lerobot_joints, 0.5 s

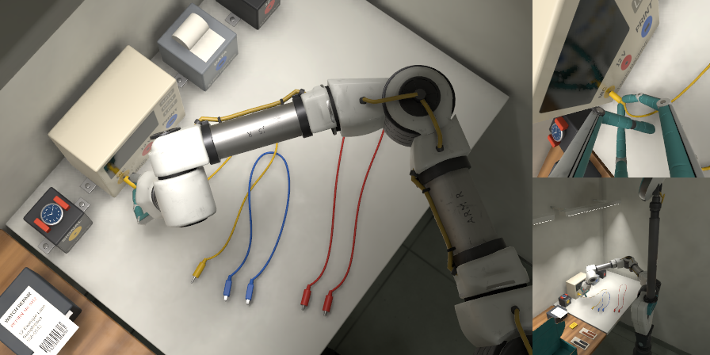R joints 99 42 -99 92 -112 67 59, 700 -163 889, 49 -3 -87, -87 4 -49, 33, tips 0 54 154, 8 4 198, -6 3 197. Torso joints 303. Base. Camera 289 23 2263, 16 -23 -96, -82 -57 0
{"j1.pos": 98.7, "j2.pos": 42.1, "j3.pos": -99.1, "j4.pos": 92.0, "j5.pos": -112.3, "j6.pos": 67.0, "j7.pos": 58.8, "grip.pos": 19, "thumb_x.pos": 0.0, "thumb_y.pos": 53.7, "thumb_z.pos": 154.4, "index_x.pos": 7.8, "index_y.pos": 3.7, "index_z.pos": 197.8, "middle_x.pos": -6.3, "middle_y.pos": 3.5, "middle_z.pos": 197.4, "t1.pos": 303.0, "forward.pos": 0.0, "left.pos": 0.0, "turn_left.pos": 0.0}

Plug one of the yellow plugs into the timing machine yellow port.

{"j1.pos": 98.6, "j2.pos": 41.4, "j3.pos": -98.7, "j4.pos": 90.0, "j5.pos": -112.0, "j6.pos": 66.6, "j7.pos": 57.6, "grip.pos": 23, "thumb_x.pos": 0.0, "thumb_y.pos": 53.1, "thumb_z.pos": 154.8, "index_x.pos": -11.2, "index_y.pos": -5.1, "index_z.pos": 189.3, "middle_x.pos": 12.5, "middle_y.pos": -5.5, "middle_z.pos": 188.5, "t1.pos": 303.1, "forward.pos": 0.0, "left.pos": 0.1, "turn_left.pos": 0.0}
